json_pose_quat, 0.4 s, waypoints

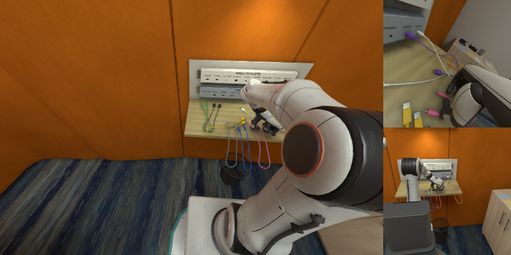R 509 -189 879, 4 0 -100, -1 -100 0, 4, tips 24 48 155, 25 86 156, 9 61 104, -14 57 94, -31 57 83. Base. Camera 20 161 1418, 67 4 -74, 7 -100 0
{"arm": {"position": [0.509, -0.189, 0.879], "rotation": [0.000, 1.000, -0.007, 0.020], "gripper": 0.004, "thumb": [0.024, 0.048, 0.155], "index": [0.025, 0.086, 0.156], "middle": [0.009, 0.061, 0.104], "ring": [-0.014, 0.057, 0.094], "little": [-0.031, 0.057, 0.083]}, "base": [0.000, 0.000, 0.000]}

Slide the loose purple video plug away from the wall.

{"arm": {"position": [0.503, -0.190, 0.898], "gripper": 0.003, "thumb": [0.024, 0.049, 0.155], "index": [0.025, 0.085, 0.156], "middle": [0.009, 0.062, 0.105], "ring": [-0.015, 0.057, 0.093], "little": [-0.030, 0.056, 0.084]}}
